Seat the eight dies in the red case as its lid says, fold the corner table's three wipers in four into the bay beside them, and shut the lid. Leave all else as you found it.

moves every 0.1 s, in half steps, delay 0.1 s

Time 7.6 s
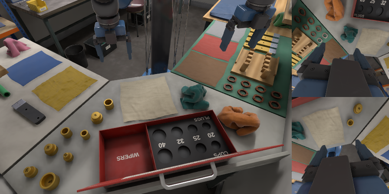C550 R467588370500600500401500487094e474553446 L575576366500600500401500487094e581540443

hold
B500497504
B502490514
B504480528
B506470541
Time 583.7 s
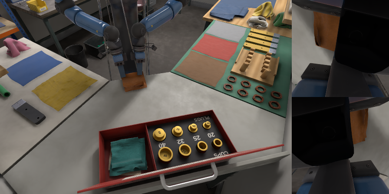C550 R462650412515594470519467407005e388577473 L485650416498594466482533593004e544576487

R503472486493502499500 L503472486493500499500
R503460480490500498500 L502462479490500498500
R502454473487500498500 L502454473487500498500
R502448462486500497500 L502446462484500496500
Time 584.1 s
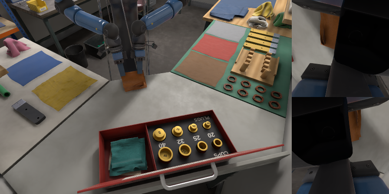C550 R462645409516593466518463409005e388577474 L485645413499593462482537591004e544575488

R501442452483500497500 L501442452482500496500
R502438442480500497500 L501438443482500496500
R504436438480500497500 L502434436482500496500
R501434435482500496500 L501434435480500497500
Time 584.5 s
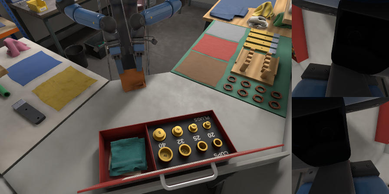C550 R462632399518587454517452414005e389577475 L486632403501587451483548586004e542576488

R501434435482500496500 L501434435479500496500
R501438432482500496500 L501438432482500496500
R499444428483500497500 L498444429484500496500
R497452425487500498500 L497450425486500497500
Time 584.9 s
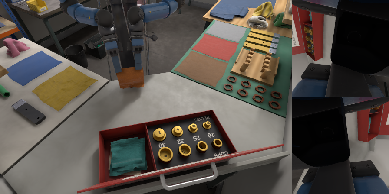C550 R463618384521580443516440422005e395579474 L486618388503579439485560578004e536578484

R495456421490500498500 L495456421489500497500
R495458421490500498500 L497458419490500498500
R495458421489500497500 L497458419490500498500
R497456422489502497500 L495456421490500498500
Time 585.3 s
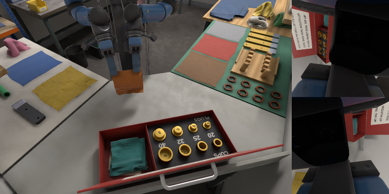C550 R462608367522574437515433427005e404581468 L485608371504574433486567573004e526581475

R497456422490502498500 L495456424490500498500
R497460422492500500500 L497460425490500498500
R498464424492500500500 L498464424490500498500
R499472428493500499500 L499472428493500499500
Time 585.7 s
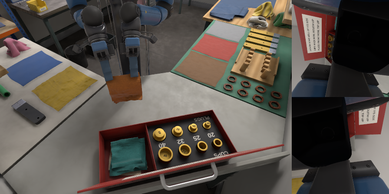C550 R461599349523569431514428432005e412582457 L484599354505569428487572568004e518582463

R501480432496500499500 L501478432496500499500
R502484436496500499500 L502484436496500499500
R504488438 L504488438
R505490436 L504490438497500500500
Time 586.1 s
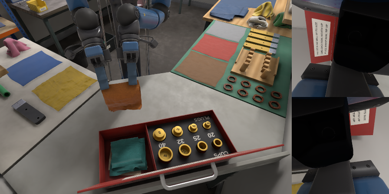C550 R461594334523566429513425435005e417581445 L484594338506566425488575565004e512580451

R504488435497500500500 L504488435497500500500
R504488435 L504490435497500500500
R504490438 L502490436497500500500
R505490436 L504490438
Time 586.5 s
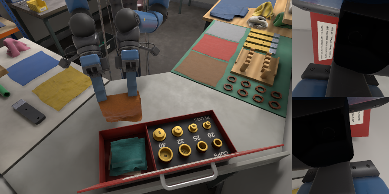C550 R461592319523565428513424436005e421578433 L484592324506565424488576564004e509577439

R506490438497500500500 L506490438497500500500
R506492446 L506492446
R505496453 L508494453
R506496458 L506494458
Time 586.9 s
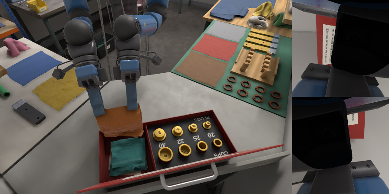C550 R463590306524564427513424437005e424574421 L485590310506564424488576563004e507573428

R508496459 L508496459
R509498461 L510498459
R510498459 L509498458
R509496458 L508498459
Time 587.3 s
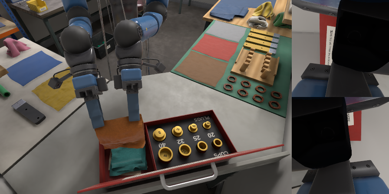C550 R464590296523564427513424437005e426569413 L487590301506564424488576563004e506569420

R509498458 L509498458
R508498459 L509498458
R508498459 L509496461
R507498465 L507496465
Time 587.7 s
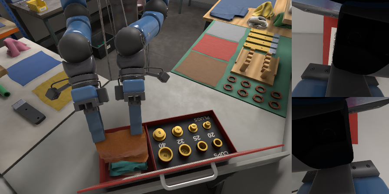C550 R466589287523564427513424437005e428563405 L489589291506564424487576563004e505564412

R506498472 L507498470
R503498483 L503498483
hold
hold
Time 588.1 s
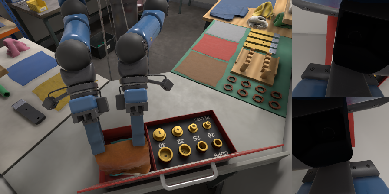C550 R467589280523564427513424437005e430558399 L490589284506564424487576563004e505559407

L500498503
hold
hold
hold
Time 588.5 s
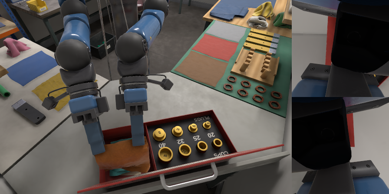C550 R467589280523564427513424437005e430558399 L490589285506564423488577563004e505559407

hold
hold
R500506503e500508500 L500506500e500508500
R499520501e500522500 L500520500e500522500
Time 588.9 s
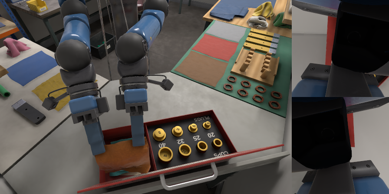C550 R467589280523564427513424437005e430558399 L490589284506564424487576563004e505559407

R500536500e500536500 L500534500e499536501
R501548499e500542500 L500546500e500544503
R501552499e499544501 L500554500e500544503
R500544500e499542501 L500546500e499542501
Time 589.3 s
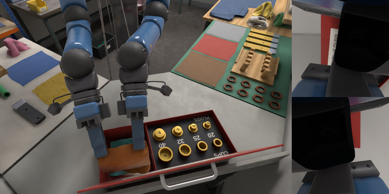C550 R467597280523564427513424437005e430565399 L490597285506564424488576563004e505566407

R499538501e499542501 L499538501e500540500
R499538501e500542500 L499536501e500540500
R500540500e500542500 L501540501e500542500
R500540500e500542500 L500540500e500542500
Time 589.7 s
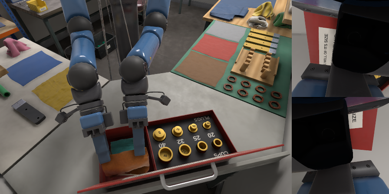C550 R467607280523564427513424437005e430575399 L490607285506564424488576563004e505575407

R500534500e500542500 L500534500e500542500
R500522500e500536500 L500520500e500534500
hold
hold
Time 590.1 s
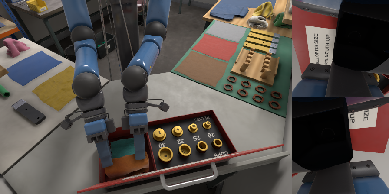C550 R467614280523564427513424437005e430583399 L490614284506564424487576563004e505584407

R500498503
hold
hold
hold
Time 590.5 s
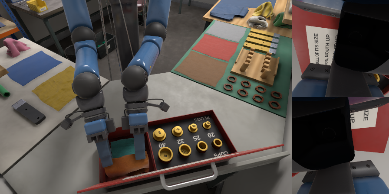C550 R467614280523564427513423437005e430584399 L490614285506564423487577563004e505584407

hold
hold
hold
hold
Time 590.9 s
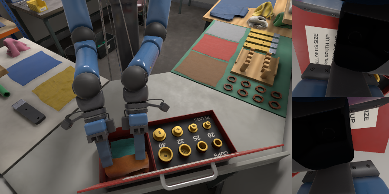C550 R467614280523564427513424437005e430584399 L490614284506564424487576563004e505584407

hold
R499510504 L500512506
R498522510499502499500 L498524510
R497528517501502499500 L497526517
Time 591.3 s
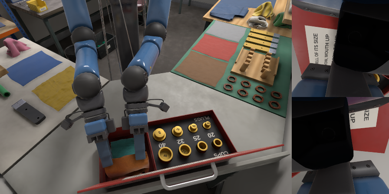C550 R467615280523564427513424437005e430584399 L490615285506564424487576563004e505585407

R497524523503500500500 L494524523503498500500
R494520528506500500500 L494522528506498500500
R493518532507500501500 L494518531507500501500
R493518532510500502500 L494520534510500502500
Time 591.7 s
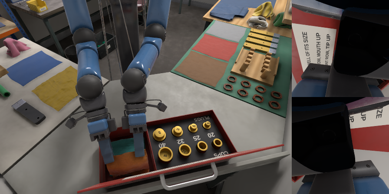C550 R466621285523566428512425435005e429587403 L489620289507566425487575565004e505587411

R495520530511500503500 L494518531511500503500
R495518524511500503500 L494518525511500503500
R494518523513500502500 L494518523511500503500
R496516521513500502500 L496516521511500503500
